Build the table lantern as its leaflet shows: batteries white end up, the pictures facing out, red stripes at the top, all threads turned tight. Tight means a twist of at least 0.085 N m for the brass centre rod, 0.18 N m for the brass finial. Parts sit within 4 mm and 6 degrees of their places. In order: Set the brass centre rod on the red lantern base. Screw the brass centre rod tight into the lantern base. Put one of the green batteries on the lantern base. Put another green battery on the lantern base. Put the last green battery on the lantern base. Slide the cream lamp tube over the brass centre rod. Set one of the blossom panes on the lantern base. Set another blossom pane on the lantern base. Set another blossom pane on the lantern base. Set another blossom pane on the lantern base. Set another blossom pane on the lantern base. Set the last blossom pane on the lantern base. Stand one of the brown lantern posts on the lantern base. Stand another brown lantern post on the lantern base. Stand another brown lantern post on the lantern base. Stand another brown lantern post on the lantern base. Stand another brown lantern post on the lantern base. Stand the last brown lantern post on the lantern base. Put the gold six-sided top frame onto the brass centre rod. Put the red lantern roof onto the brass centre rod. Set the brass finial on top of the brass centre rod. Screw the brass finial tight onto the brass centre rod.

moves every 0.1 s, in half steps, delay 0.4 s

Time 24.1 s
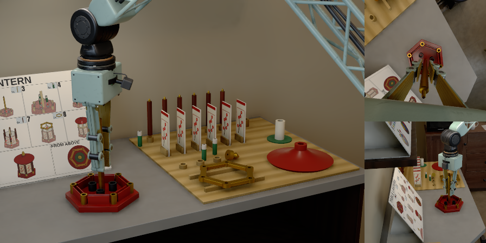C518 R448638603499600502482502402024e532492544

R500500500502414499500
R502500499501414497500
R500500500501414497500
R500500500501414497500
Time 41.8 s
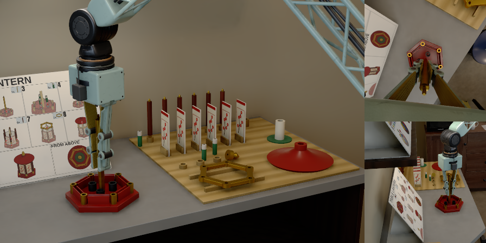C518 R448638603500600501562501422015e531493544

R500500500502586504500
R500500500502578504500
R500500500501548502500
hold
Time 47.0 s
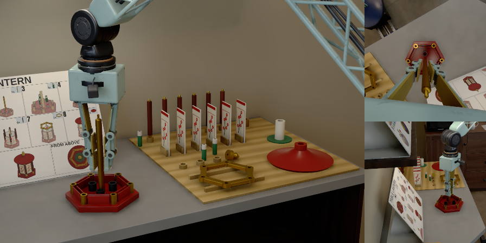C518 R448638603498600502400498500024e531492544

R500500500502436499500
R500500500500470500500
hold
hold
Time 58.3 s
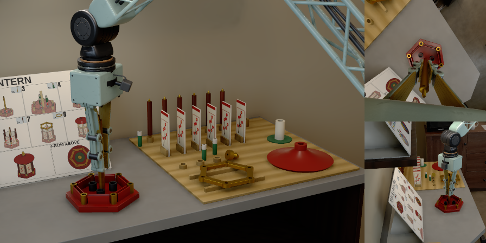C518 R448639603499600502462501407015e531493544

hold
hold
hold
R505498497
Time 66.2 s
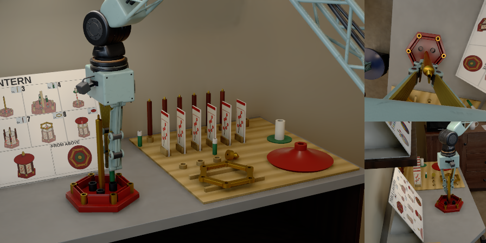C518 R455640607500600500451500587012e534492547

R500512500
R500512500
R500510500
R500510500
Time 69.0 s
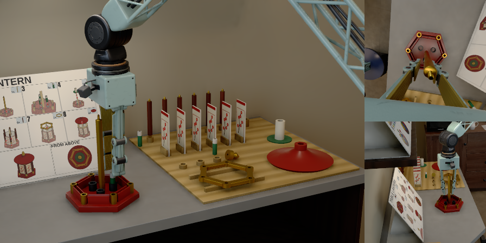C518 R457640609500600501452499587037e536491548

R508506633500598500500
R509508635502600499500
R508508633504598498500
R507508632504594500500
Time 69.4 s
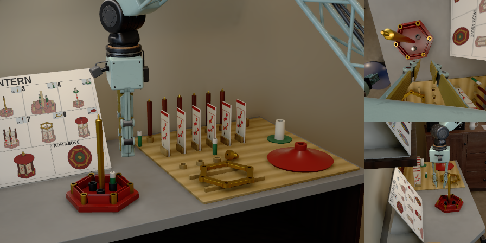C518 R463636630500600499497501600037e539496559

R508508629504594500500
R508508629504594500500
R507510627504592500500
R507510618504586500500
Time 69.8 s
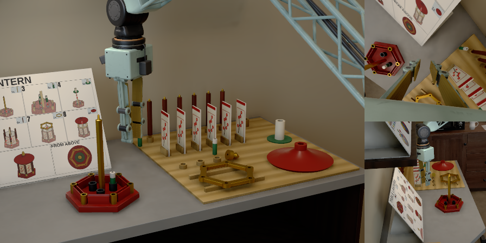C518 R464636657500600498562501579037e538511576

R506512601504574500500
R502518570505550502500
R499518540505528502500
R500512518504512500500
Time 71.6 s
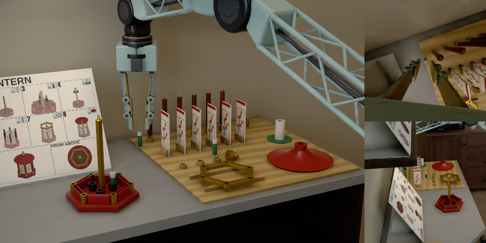C518 R467645692500600500600500499033e536543598

hold
hold
hold
R500500500500500500474
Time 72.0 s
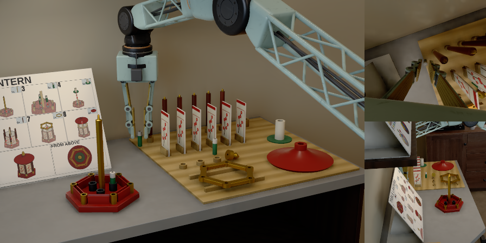C518 R467649692500600500600500499027e536543599

hold
hold
hold
hold
hold
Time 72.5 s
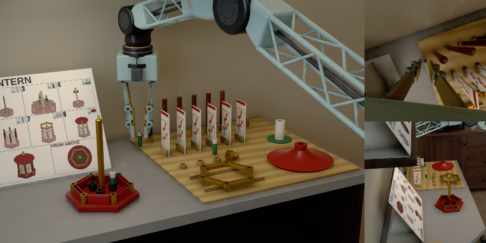C518 R467649692500600500600500499020e536543599

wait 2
R500490500
R499478498
R498454492
R497442479
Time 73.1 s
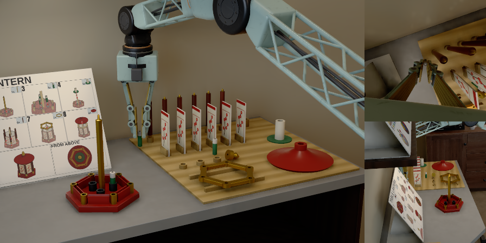C518 R467649692500600500600500499013e536543599

R498452445
R500478411
R502494388
R504492374
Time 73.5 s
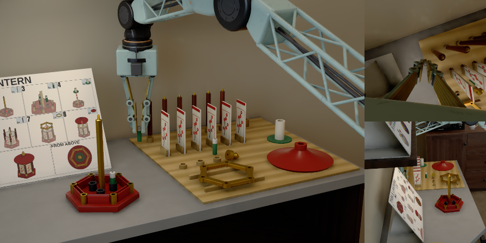C518 R466641690499600500600501499013e536538596

R505490371
R504490369
R505492371
R504494369
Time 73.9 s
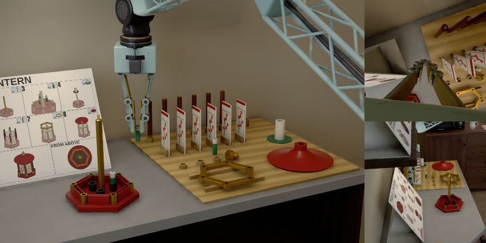C518 R467639669499600502600501499013e539516581

R504492369
R503492370
R502492373
R502494373
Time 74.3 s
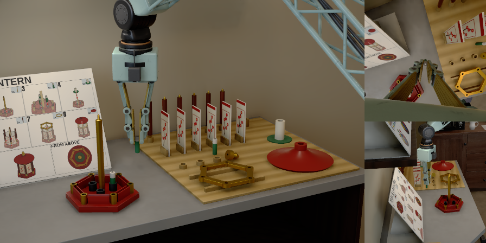C518 R468637642499600502600501499013e542498564

R495494372
R485494370
R457494390
R424496419
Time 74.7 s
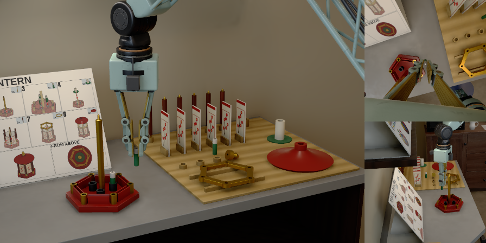C518 R469636615499600502600501499013e544486549

R407506462
R410520501
R434528525
R465528528
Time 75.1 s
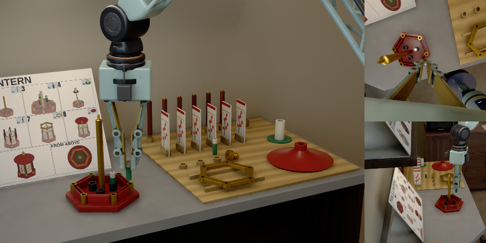C518 R461635592499600502600501499013e541482536

R486518522
hold
hold
hold
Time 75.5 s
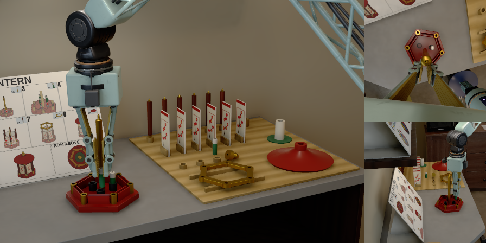C518 R448639594502600499600498499013e530491540

hold
hold
hold
hold
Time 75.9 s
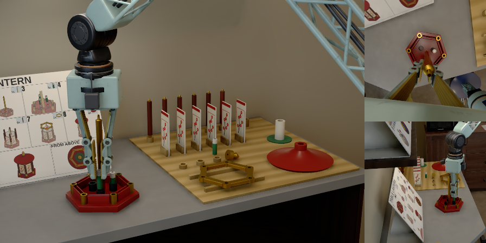C518 R448640595500600500600500499013e531491540

R501502502
R503504501
R503506501
R500508500
R500510500
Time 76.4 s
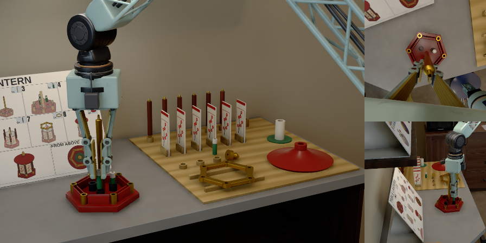C518 R447640595500600500600500499013e530492541

R500512500
R500510500
R500510500
R500512500
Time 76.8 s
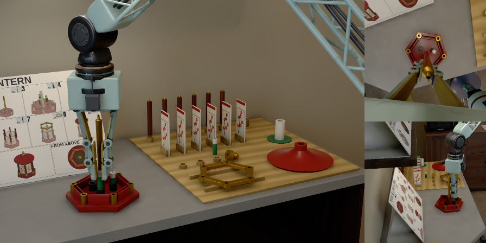C518 R448642595500600500600500499013e530492541

R500512500
R500512500
R500510500
R500510500
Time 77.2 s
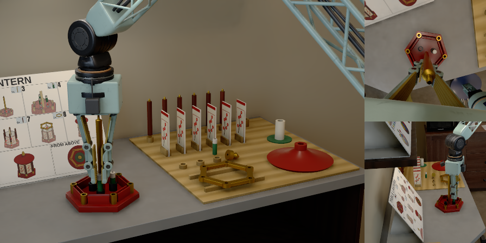C518 R448644595500600500600500499013e529493541

R500506500
R500504500
hold
hold
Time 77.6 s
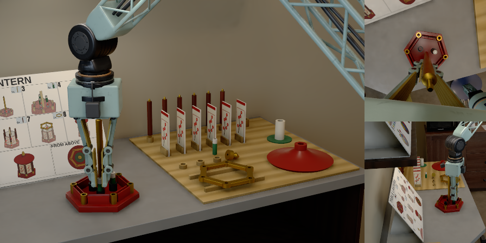C518 R448646595500600500600500499013e528494542

R500500500
hold
hold
hold
R500500500500500500523
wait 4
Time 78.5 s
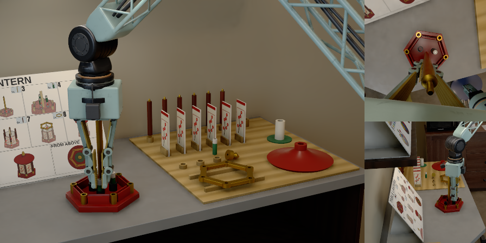C518 R448647595500600500600500499013e528494542

hold
R500498500
R500486500
R501470497
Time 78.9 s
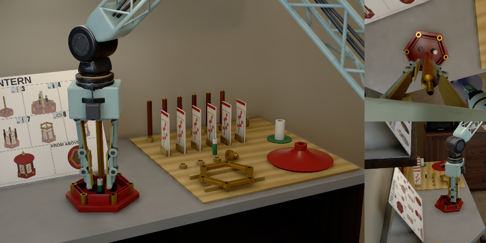C518 R448647595500600500600500499036e528494542

R504454480
R509448463
R543460475502500499500
R583480507504502498500
R606496545504502498500
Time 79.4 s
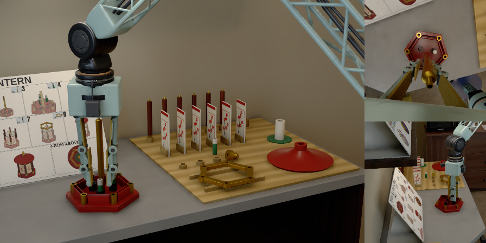C518 R448643595499600500600501499036e531491540

R601500569506502499500
R592504587505502497500
R585502595505502497500
R581504601507504497500
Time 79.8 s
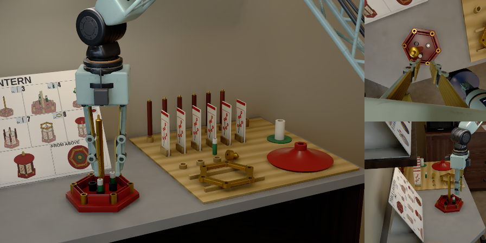C518 R459636592499600503600501498036e541482537

R578504604509504496500
R576504604509502496500
R574504604510502498500
R575504606510502498500
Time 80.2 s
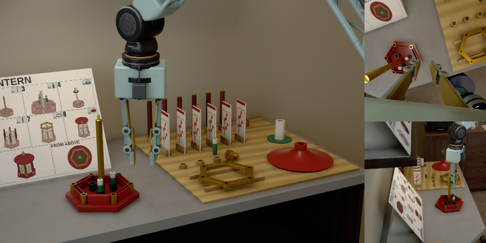C518 R478636610499600506600502497036e551480545

R575504606510502498500
R574504604510502498500
R574502604510504498500
R575504606512504497500
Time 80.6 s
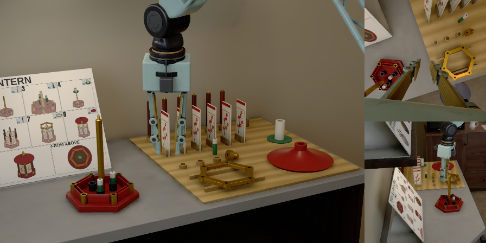C518 R494637632499599510600501495036e558482554

R574506604512502497500
R567502594510502498500
R557502579508502498500
R539508554508502498500
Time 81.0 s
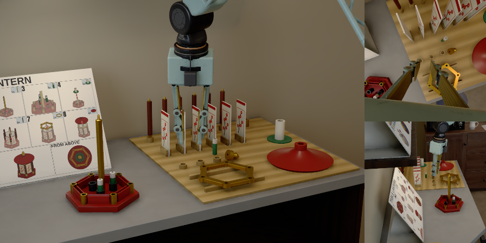C518 R509638653500599514600501493036e565485565

R523516529
R508512512
hold
hold
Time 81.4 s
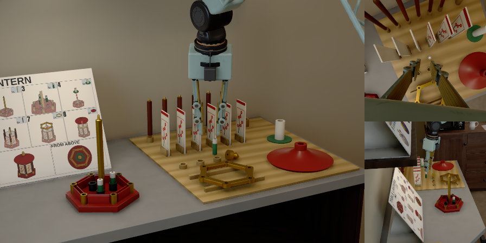C518 R522638671501598518600501492036e570488572

hold
hold
R499518498500500500490
R499536498
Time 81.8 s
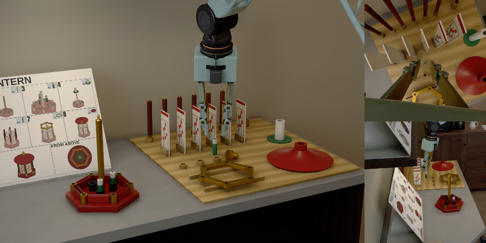C518 R523640673501598520600501492036e570488573

R499548498
R501542497
R499526498
hold
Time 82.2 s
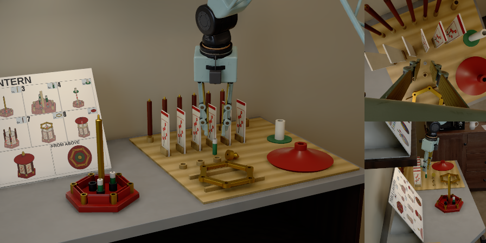C518 R523642673501598521600500492033e569490574

R500498500
hold
hold
hold
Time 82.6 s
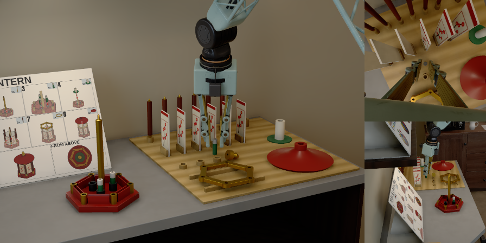C518 R523650673501598521600500492026e568492576

R500500500500500500474
hold
hold
hold
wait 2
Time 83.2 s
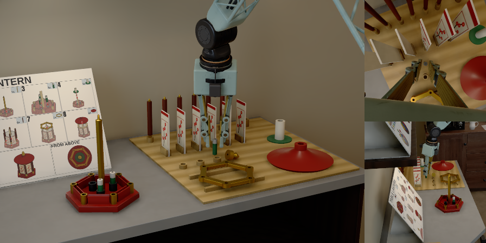C518 R523650673501598521600500492026e568492576

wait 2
R500490500
R499476498
R492454493500504500500
R478442486500512500500
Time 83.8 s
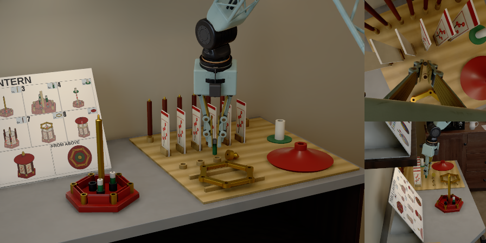C518 R523650673501598521600500492012e568492576

R443454468499528498500
R407480449499544498500
R384496438500554496500
R379498436501556497500
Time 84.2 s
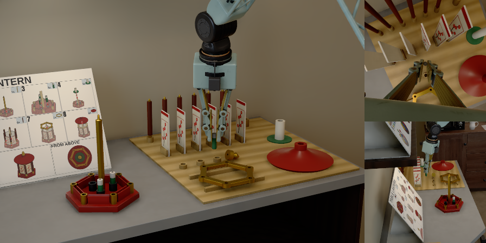C518 R522641671501598521599501488012e569488572

R379496436500554500500
R381498435499556503500
R381496435497556504500
R381498435499556503500
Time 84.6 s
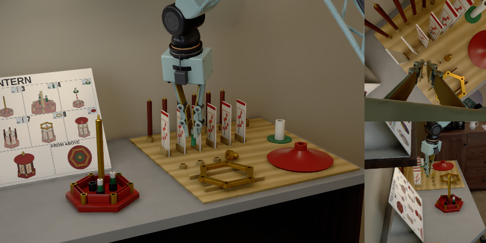C518 R500638660510598519589500454012e554492566

R382498434498556501500
R382498434499556503500
R383498431499556503500
R388498427499554503500
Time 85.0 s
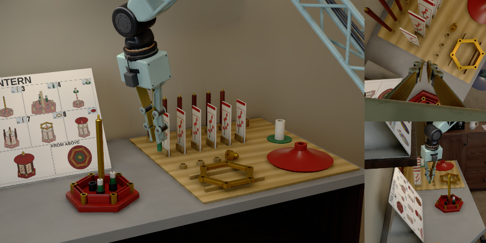C518 R479637648516598515567500426012e541497563

R394498417497554504500
R407500407497554504500
R437508404497546504500
R468520409499536503500
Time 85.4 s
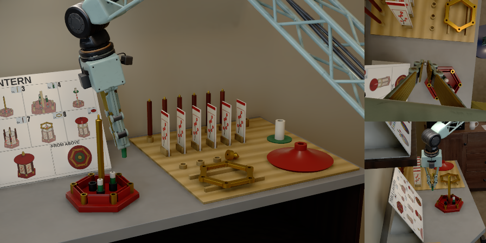C518 R452636631521598507527501404012e522511558

R496526436497522504500
R510524464
R512516488
hold
